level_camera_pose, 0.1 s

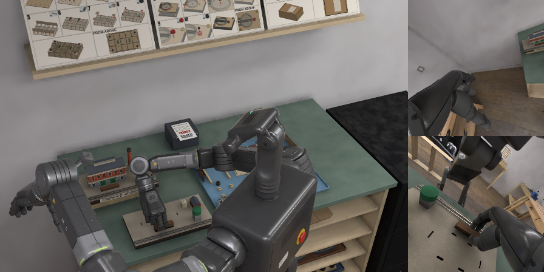R -140 1408 1348, 5 100 -5, 43 -7 -90, 12, tips 16 33 124, 24 60 126, 6 59 126, -10 41 58, -20 38 54. L -375 953 931, 1 100 0, 83 0 -56, 96, tips 15 12 123, 21 -106 124, 4 -106 125, -13 -107 122, -28 -104 102. Base. Camera 1454, 1 60 80, 100 -1 0
R465852587505600495543493410012t500500500i500500500m500500500r500500500l500500500 L406738483501600500583500444096t500500500i500500500m500500500r500500500l500500500 B500500500

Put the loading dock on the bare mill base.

R465852588505600494543493410000t501510497i499496499m499494498r499501500l500501500
